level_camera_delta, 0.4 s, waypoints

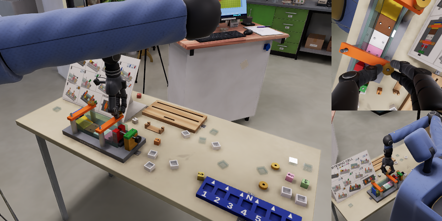R -199 593 931, 1 100 3, 18 -3 98, 18, tips 0 -21 176, 15 18 177, -15 21 178. Base. Camera 727, 1 53 85, 100 -2 0

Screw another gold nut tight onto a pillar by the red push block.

R501499500500512500485t500523490i500483493m500480492 B500500501
